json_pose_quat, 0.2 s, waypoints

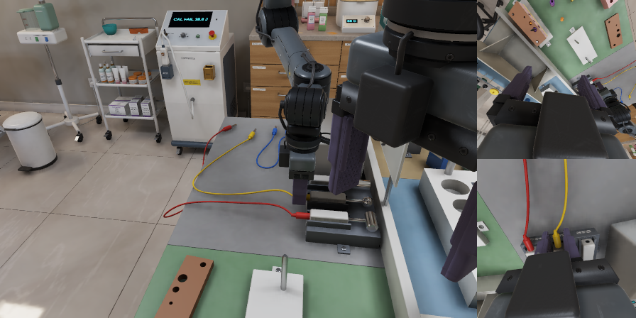R 184 64 53, 0 0 -100, -64 -77 0, 28. L 388 402 359, 0 0 -100, 0 -100 0, 94. Base. Camera 584 513 540, -41 -73 -55, -86 51 -4
{"right": {"position": [0.184, 0.064, 0.053], "rotation": [0.001, -0.941, 0.339, 0.000], "gripper": 0.028}, "left": {"position": [0.388, 0.402, 0.359], "rotation": [0.000, -1.000, 0.000, 0.000], "gripper": 0.094}, "base": [0.000, 0.000, 0.000]}

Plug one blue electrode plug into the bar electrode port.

{"right": {"position": [0.180, 0.039, 0.083], "rotation": [0.006, -0.963, 0.268, 0.002]}}
